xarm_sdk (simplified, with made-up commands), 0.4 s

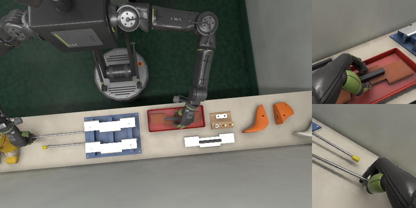R 503 -375 894, -1 18 -98, 100 1 0, 0, tips 8 45 121, 18 46 122, 7 44 66, -10 42 60, -22 40 55. L 471 401 900, -1 -39 -92, -100 2 0, 28, tips 15 -25 124, 24 -68 125, 6 -68 125, -10 -40 66, -22 -39 59. Base. Camera 470 295 1861, -9 1 -100, 9 100 0
right.set_servo_cartesian([503.3, -375.3, 894.1, -179.7, -10.4, 90.3])
right.set_gripper_position(0)
right.move_thumb(8.0, 45.4, 121.5)
right.move_index(17.8, 45.7, 122.2)
right.move_middle(6.5, 44.3, 66.4)
right.move_ring(-10.2, 41.9, 59.8)
right.move_little(-21.7, 40.5, 54.6)
left.set_servo_cartesian([470.6, 401.5, 900.1, -179.7, -23.1, -91.4])
left.set_gripper_position(250)
left.move_thumb(15.1, -24.8, 124.3)
left.move_index(23.8, -67.9, 125.0)
left.move_middle(6.2, -68.0, 125.1)
left.move_ring(-9.8, -40.3, 66.0)
left.move_little(-21.6, -38.9, 59.3)
base.move(0.0, 0.0, 0.0)

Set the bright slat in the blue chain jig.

right.set_servo_cartesian([503.1, -375.3, 894.6, -179.7, -10.7, 90.3])
right.move_thumb(17.4, 43.4, 123.2)
right.move_index(16.3, 51.7, 124.5)
right.move_middle(6.5, 44.4, 67.1)
right.move_ring(-10.3, 41.7, 59.9)
right.move_little(-20.8, 40.5, 54.0)
left.set_servo_cartesian([477.3, 410.1, 936.8, -179.6, -21.6, -91.2])
left.set_gripper_position(257)
left.move_thumb(14.9, -24.4, 124.3)
left.move_index(23.8, -68.9, 125.0)
left.move_middle(6.2, -69.0, 125.1)
left.move_ring(-9.8, -40.3, 66.1)
left.move_little(-21.4, -38.9, 59.4)
